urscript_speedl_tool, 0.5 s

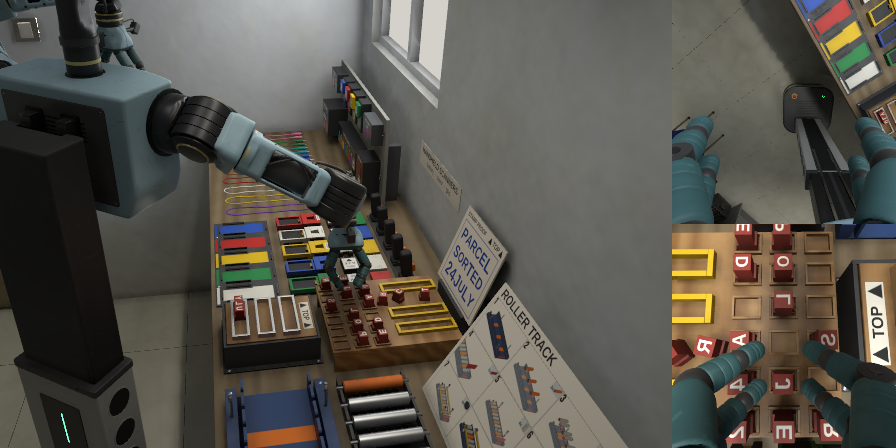R 46 856 1242, 8 89 -45, -98 0 -18, 29, tips 19 -23 131, 19 23 131, -19 23 131, -19 -23 131. L -511 446 1473, 0 100 0, 91 0 -42, 112, tips 19 66 131, 19 -66 131, -19 -66 131, -19 66 131. Base. Camera 911, 1 49 87, 100 -2 0

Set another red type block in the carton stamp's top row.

speedl(in_tool([-0.012, -0.001, 0.022, 0.00, 0.00, 0.00]), a=5) # right
rq_move(188) # right
set_thumb([0.000, 0.000, 0.000]) # right
set_index([0.000, 0.000, 0.000]) # right
set_middle([0.000, 0.000, 0.000]) # right
set_ring([0.000, 0.000, 0.000]) # right
speedl(in_tool([0.000, 0.000, 0.000, 0.00, 0.00, 0.00]), a=5) # left
rq_move(0) # left
set_thumb([0.000, 0.000, 0.000]) # left
set_index([0.000, 0.000, 0.000]) # left
set_middle([0.000, 0.000, 0.000]) # left
set_ring([0.000, 0.000, 0.000]) # left
set_base([0.000, 0.000, 0.000])
